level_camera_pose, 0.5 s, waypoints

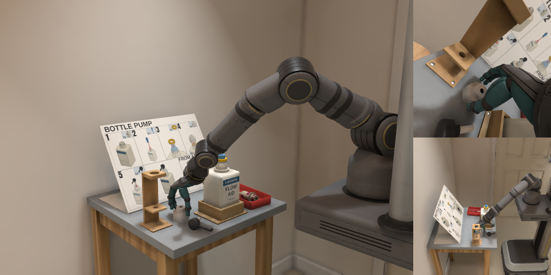R -82 428 1039, 0 100 0, -67 0 74, 57, tips 12 5 105, 18 74 105, 4 74 105. Base. Camera 1263, 0 20 98, 100 0 0
R480607510500600500433500574057t500500500i500500500m500500500 B500500500

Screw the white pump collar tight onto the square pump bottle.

R480611510500600500433500574027t501509500i500489500m500488500
